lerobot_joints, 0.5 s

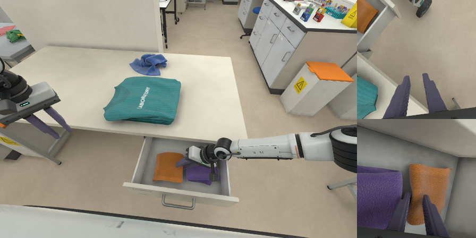R joints 67 25 -119 88 -96 20 -118, 384 17 703, 1 57 -82, 1 82 57, 28. L joints 109 86 -111 113 -90 88 -105, 367 434 962, 0 0 -100, -76 65 0, 28. Torso joints 401. Base. Head 6 52. Camera 145 7 1364, 62 6 -78, 10 -100 0
{"right_j1.pos": 66.7, "right_j2.pos": 24.7, "right_j3.pos": -118.6, "right_j4.pos": 88.0, "right_j5.pos": -95.7, "right_j6.pos": 20.4, "right_j7.pos": -118.0, "right_grip.pos": 22, "left_j1.pos": 109.2, "left_j2.pos": 86.2, "left_j3.pos": -110.9, "left_j4.pos": 112.9, "left_j5.pos": -89.6, "left_j6.pos": 87.8, "left_j7.pos": -104.5, "left_grip.pos": 22, "t1.pos": 401.4, "forward.pos": 0.0, "left.pos": 0.0, "turn_left.pos": 0.0, "pan.pos": 5.7, "tilt.pos": 51.6}

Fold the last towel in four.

{"right_j1.pos": 72.0, "right_j2.pos": 24.0, "right_j3.pos": -121.1, "right_j4.pos": 92.3, "right_j5.pos": -102.1, "right_j6.pos": 25.9, "right_j7.pos": -106.6, "right_grip.pos": 22, "left_j1.pos": 109.1, "left_j2.pos": 86.2, "left_j3.pos": -111.0, "left_j4.pos": 112.8, "left_j5.pos": -89.7, "left_j6.pos": 87.6, "left_j7.pos": -104.5, "left_grip.pos": 22, "t1.pos": 402.5, "forward.pos": 0.0, "left.pos": -0.1, "turn_left.pos": 0.0, "pan.pos": 5.7, "tilt.pos": 51.6}
